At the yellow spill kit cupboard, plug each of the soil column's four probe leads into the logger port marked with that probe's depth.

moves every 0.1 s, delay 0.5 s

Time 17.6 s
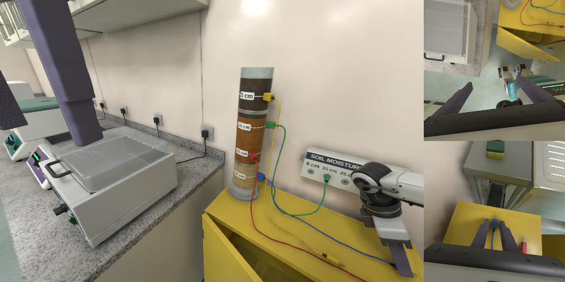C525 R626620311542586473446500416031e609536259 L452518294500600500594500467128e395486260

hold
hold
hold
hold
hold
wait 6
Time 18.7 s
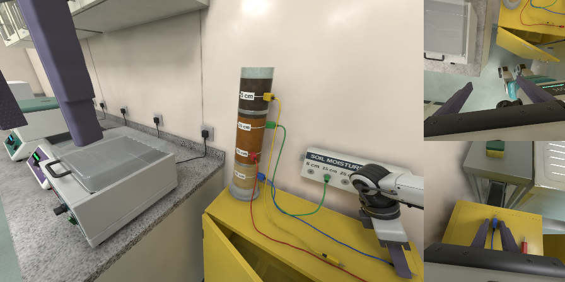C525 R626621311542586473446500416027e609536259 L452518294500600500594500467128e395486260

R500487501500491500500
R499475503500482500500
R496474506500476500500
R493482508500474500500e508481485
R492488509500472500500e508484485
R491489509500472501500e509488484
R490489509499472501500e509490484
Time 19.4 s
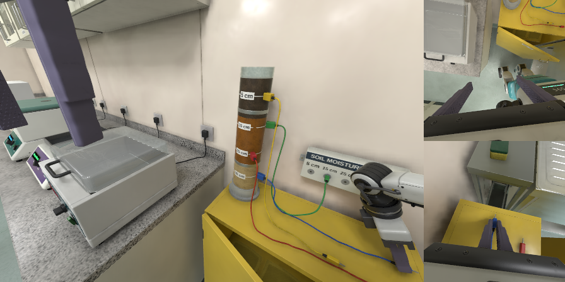C525 R626617311545586477454500411012e610535258 L452518294500600500594500467128e395486260

R489489509500471500500
R489488511500471500500
R489486514500472500500
R490479521500473500500
R491473528500473500500
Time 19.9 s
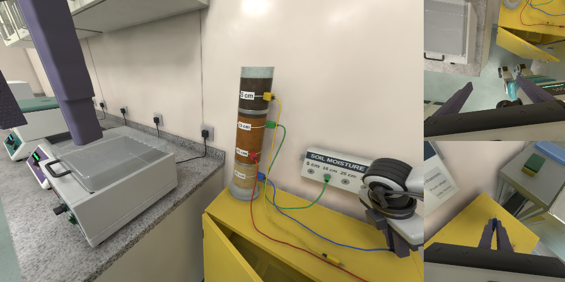C525 R622608315550587502503500400012e615525250 L452518294500600500594500467128e395486260

R493468533500474500500
R495468535500476500500
R500476533500480500500
R504485527501484500500
R504493515501491500500
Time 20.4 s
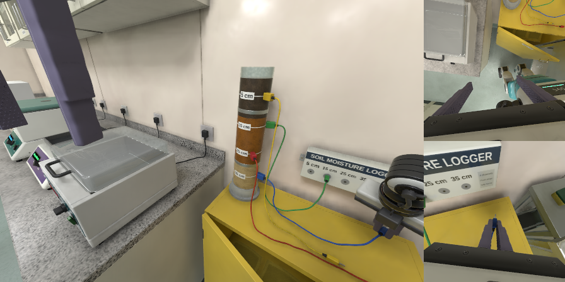C525 R616600324542587527554500416012e619521241 L452518294500600500594500467128e395486260

R502498505
hold
hold
hold
hold
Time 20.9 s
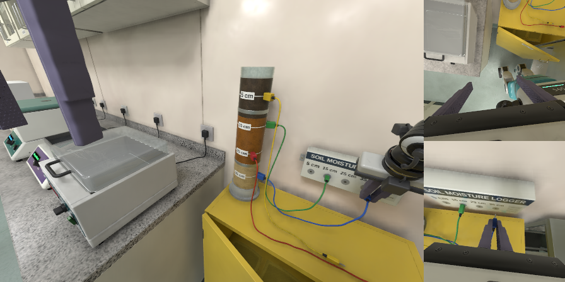C525 R615587340529587541581500441012e619520242 L452518294500600500594500467128e395486260

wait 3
R503500503500500499500
R505500506
R505500507
R505500507
R506500508e496499505
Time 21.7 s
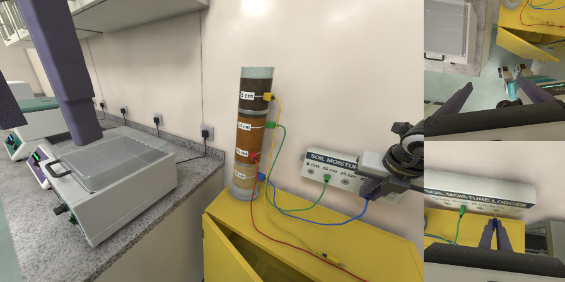C525 R615587341529586541581501442012e619520242 L452518294500600500594500467128e395486260

R507500509
R510500512502500498500
R511501514504500497500
R510501513
hold
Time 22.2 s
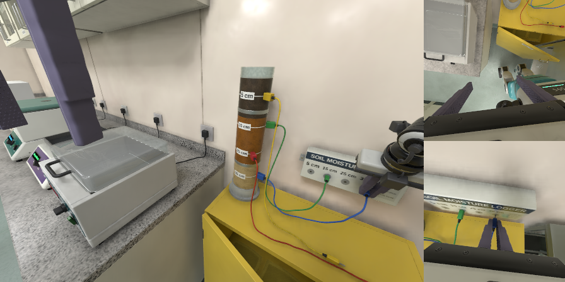C525 R618587344529586541581500442012e618521244 L452518294500600500594500467128e395486260

hold
hold
hold
hold
R504500505502500500500
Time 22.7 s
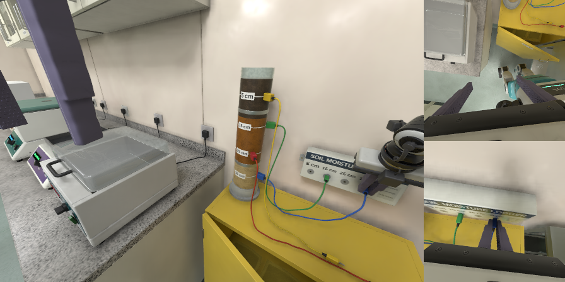C525 R620587347530586541581499442012e616521247 L452518294500600500594500467128e396486261

R500500500501500500500
R499500499500499500500
hold
hold
hold
R499500499500500500519
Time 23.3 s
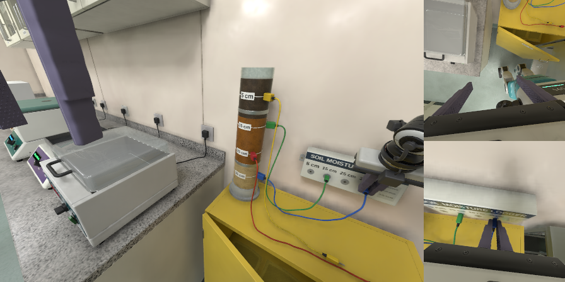C525 R620587347530586541581499442012e617521247 L452518294500600500594500467128e396486261

hold
hold
hold
hold
hold
hold
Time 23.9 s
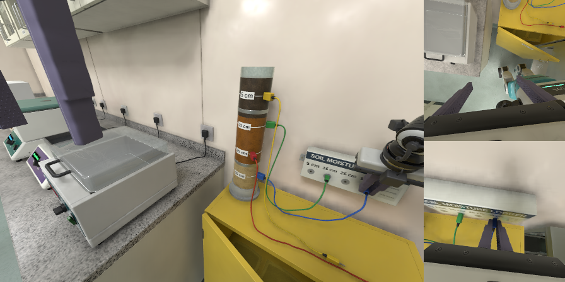C525 R619587346530586541582500442012e617521245 L452518294500600500594500467128e395486260

hold
R493489488500506500500
R486479474500513500500
R480483462500520500500
R478495455500525500500e495482494
R476502451499528500500
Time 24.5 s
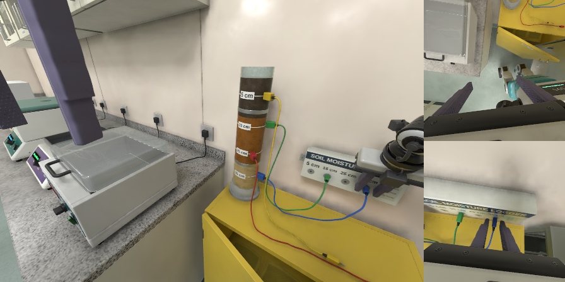C525 R619587345529586541582500442031e617521245 L452518294500600500594500467128e395486260

R475504449499529501500
R475507449499529501500
R478511452499530500500
R485519461499531500500e490498513
R492528470499531501500e491504516
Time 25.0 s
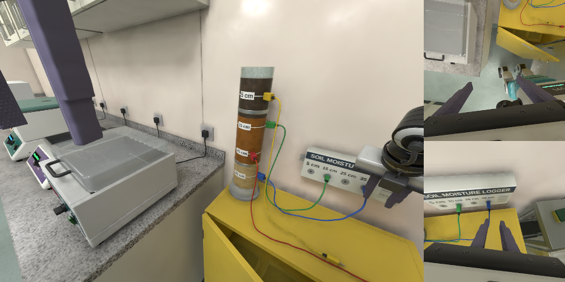C525 R610581328541586530559500419031e616513241 L452518294500600500594500467128e395486260

R498535478499531501500
R502539484499531500500
R503540488500530500500
R504538492500528500500
R507535500501524501500
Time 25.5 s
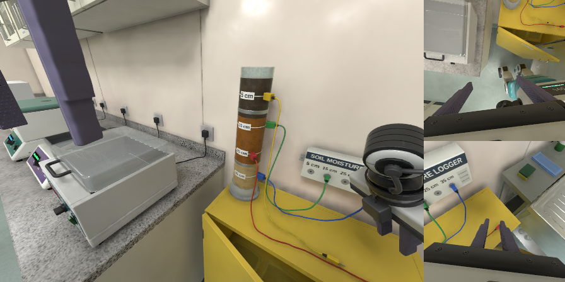C525 R599587304550586504508501400031e612509244 L452518294500600500594500467128e395486260

R508530507501518501500
R506517506500510500500
R502505503
R500500500501500500500
hold
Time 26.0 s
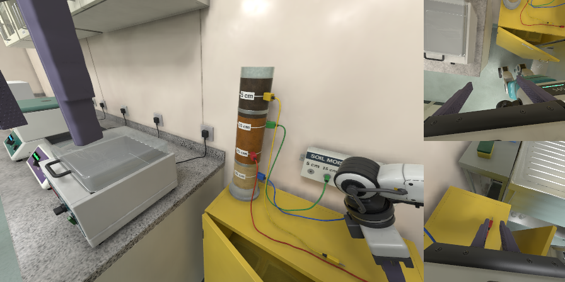C525 R601608297545586476454500411031e609519254 L452518294500600500594500467128e395486260

hold
hold
hold
hold
R500509501
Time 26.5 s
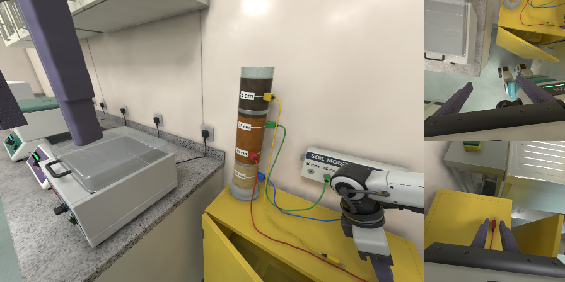C525 R603614299541587471442500418031e608526258 L452518294500600500594500467128e395486260

R500518501
R500518500
R500511500
R500505500
hold
hold
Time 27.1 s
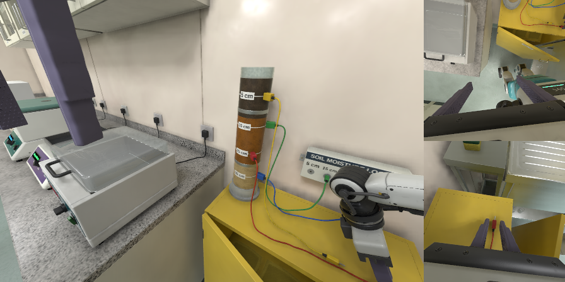C525 R603616299541587472442500418031e608526258 L452518294500600500594500467128e395486260

R500500500500500500469
hold
hold
hold
hold
hold
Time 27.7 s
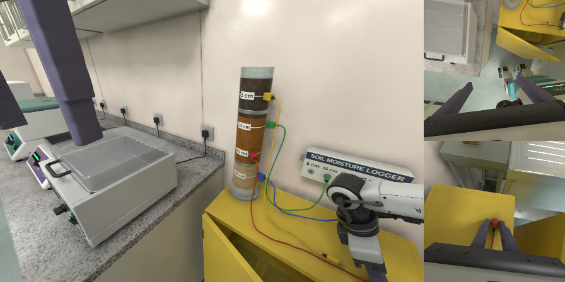C525 R603621299541587472442500418031e607529259 L452518294500600500594500467128e395486260

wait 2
R499484502500492500500
R499469505500482500500e501477491
R496463509500476500500
R493465512499474500500
R491466515500473500500
R490467516500472500500
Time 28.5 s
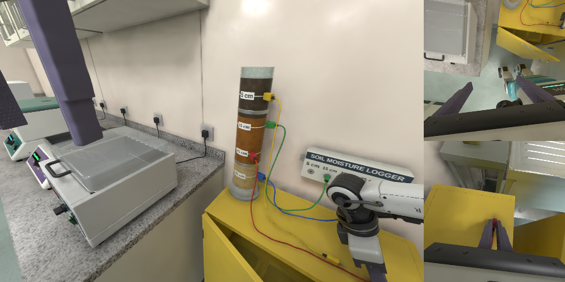C525 R603621299541587472442500418012e607529259 L452518294500600500594500467128e395486260

R491468517500471500500
R493471521500471500500
R497477528500472500500
R502484536500472500500e503495494
R507490544500471500500
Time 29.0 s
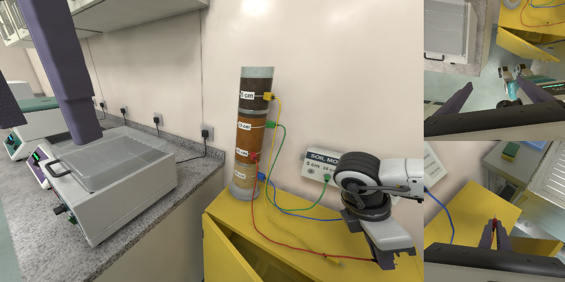C525 R599601306549587494488501401012e608517254 L452518294500600500594500467128e395486260

R511494548500471500500
R512497549500471500500
R512498548501473500500
R513498541501477500500
R512499532501483500500
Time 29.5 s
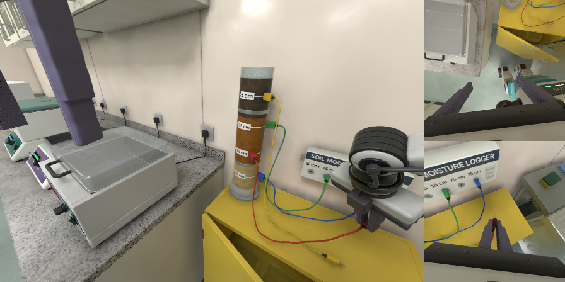C525 R597589319546587518536500407012e610512248 L452518294500600500594500467128e395486260

R507500518501491500500
R502500506
hold
hold
R500501499500500500500
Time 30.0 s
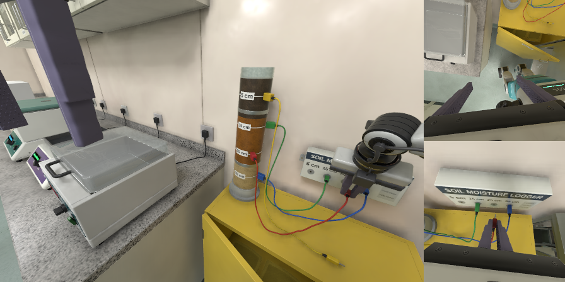C525 R604587345531587539578500438012e612517250 L452518294500600500594500467128e395486260

hold
R500500500
hold
hold
hold
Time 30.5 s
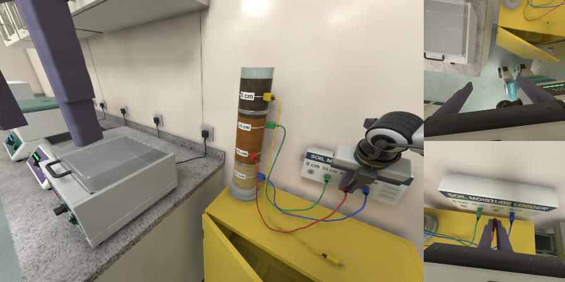C525 R605587348529587541581501442012e612519251 L452518294500600500594500467128e395486260

R502500503
R505500506
R505500508
R505500508
R506500508
R507500509501500499500
R509500513502500498500
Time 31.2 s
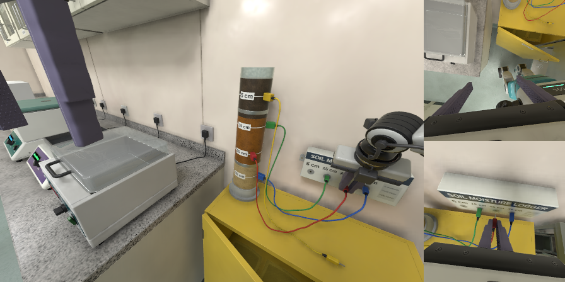C525 R606587349529587541581501442012e612519251 L452518294500600500594500467128e395486260

R510500514503500497500
R510500513
hold
hold
hold
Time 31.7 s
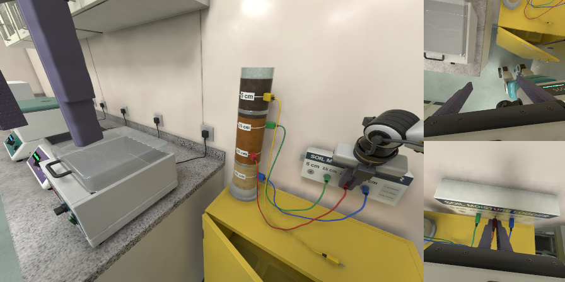C525 R608587352528587540581500442012e610521254 L452518294500600500594500467128e395486261

R503500505503500500500
R500499500501500501500
R499499499
hold
hold
hold
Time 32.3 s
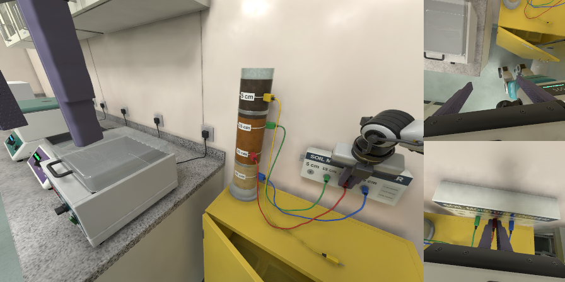C525 R610587354530587540581499442012e610522256 L452518294500600500594500467128e395486261

R499499499500500500519
hold
hold
hold
hold
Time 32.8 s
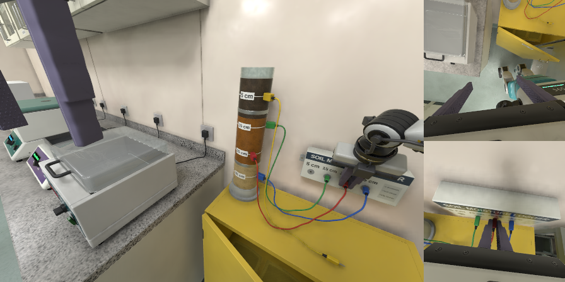C525 R609587353529587541581500442012e610521254 L452518294500600500594500467128e395486260

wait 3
R493489489500506500500e497488496
R485480476500513500500e495479493
R477484467500520500500e492479496
R474497462500525500500
R473507460499529500500
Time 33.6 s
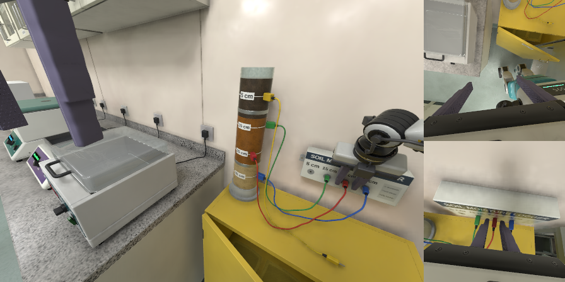C525 R609587353529587541581500442031e610521254 L452518294500600500594500467128e395486260

R474512461499531500500
R477517467499531500500
R482522473499531500500
R486527477499531500500
R487529480500530500500
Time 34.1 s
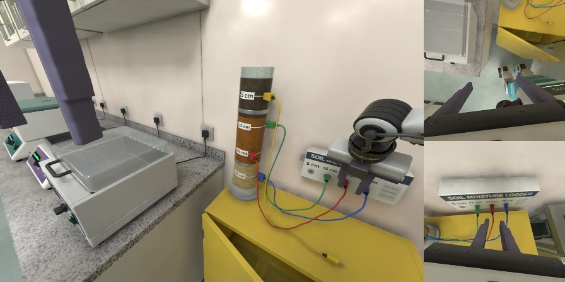C525 R602581342537586534566501425031e607512252 L452518294500600500594500467128e395486260

R487529481500530501500e484514518
R487529482500530501500
R489529484500530500500
R491529488500528500500
R498528498500524500500
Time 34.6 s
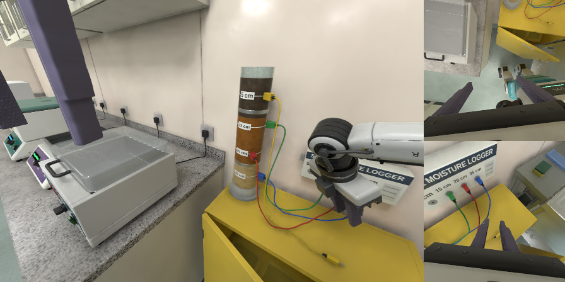C525 R590589324550586508515500401031e598513261 L452518294500600500594500467128e395486260

R504526506500519500500
R504516506500510500500
R502506502501503500500
R500500500
hold
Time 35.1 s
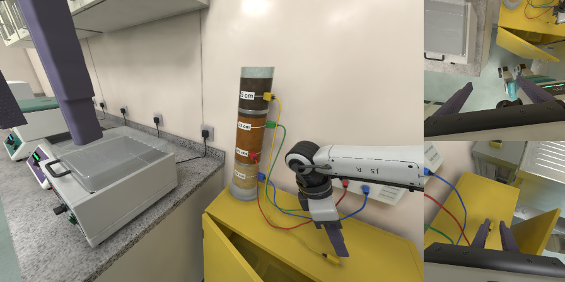C525 R583605315546587480460500408031e590523270 L452518294500600500594500467128e395486260

hold
hold
hold
hold
hold
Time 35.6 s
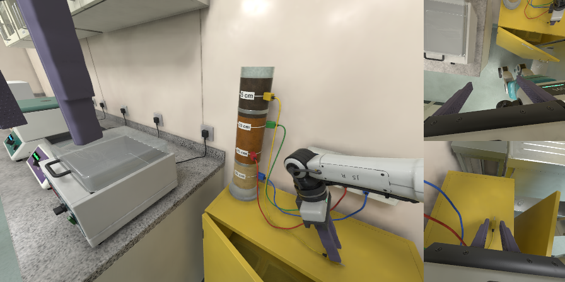C525 R584614316540587470440500420031e588530273 L452518294500600500594500467128e395486260

R500504500500505500500
R500508500500510500500
R500511500500508500500
R500512500
R500512500
R500510500
R500505501
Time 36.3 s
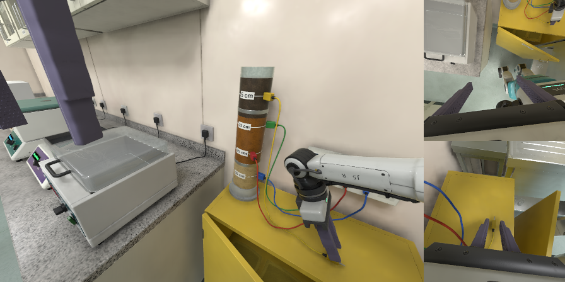C525 R584614316539587469438501422031e588531273 L452518294500600500594500467128e395486260

hold
R500500500
hold
R500500500500500500469
R500500500
